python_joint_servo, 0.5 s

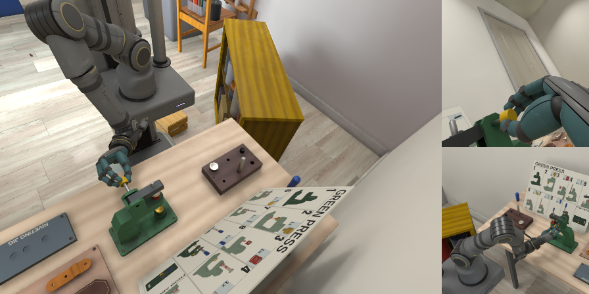R joints 67 44 33 137 -15 -99 44, 458 -217 177, 100 -1 0, -1 -87 50, 11, tips 13 27 104, 21 50 105, 6 52 105. Torso joints 468. Base. Camera 764 -235 672, -41 44 -80, 61 78 12
arm.servo_j([1.175, 0.768, 0.571, 2.396, -0.257, -1.735, 0.769])
arm.gripper.move(0.011)
arm.move_thumb(0.013, 0.027, 0.104)
arm.move_index(0.021, 0.050, 0.105)
arm.move_middle(0.006, 0.052, 0.105)
torso.move(0.468)
base.move(0.000, 0.000, 0.000)

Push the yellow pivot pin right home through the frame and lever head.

arm.servo_j([1.116, 0.815, 0.600, 2.287, -0.209, -1.677, 0.738])
arm.gripper.move(0.000)
arm.move_thumb(0.019, 0.063, 0.083)
arm.move_index(0.017, 0.034, 0.098)
arm.move_middle(0.004, 0.030, 0.093)
